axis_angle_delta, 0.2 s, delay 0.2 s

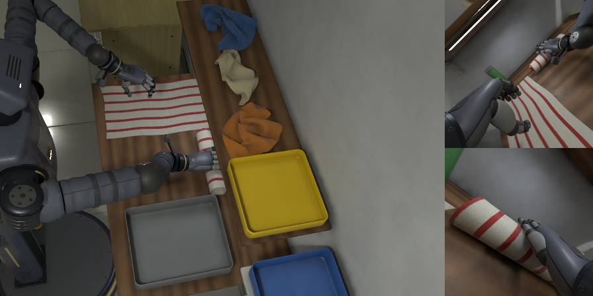R 660 36 866, 52 1 -85, 85 -1 52, 30, tips 56 103 75, 27 144 97, 4 153 102, -18 145 97, -39 123 85. L 427 300 1013, 17 -4 -98, -95 25 -17, 59, tips 15 -10 124, 21 -84 125, 4 -84 125, -13 -85 121, -27 -87 110. Base. Camera 297 -816 2424, 23 50 -84, 97 -23 12

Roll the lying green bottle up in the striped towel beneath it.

right position: 2.6 -0.1 -0.4; rotation: -0.81 0.58 -0.11 0.7; gripper: 3.1; thumb: 0.0 -0.1 0.2; index: 0.0 0.0 0.0; middle: 0.0 0.0 0.0; ring: 0.0 0.0 0.0; little: 0.0 0.0 0.0
left position: 0.1 0.0 0.0; rotation: -0.02 1.00 0.03 0.1; thumb: 0.0 0.0 0.0; index: 0.0 0.0 0.0; middle: 0.0 0.0 0.0; ring: 0.0 0.0 0.0; little: 0.0 0.0 0.0
base: 0.0 0.0 0.0
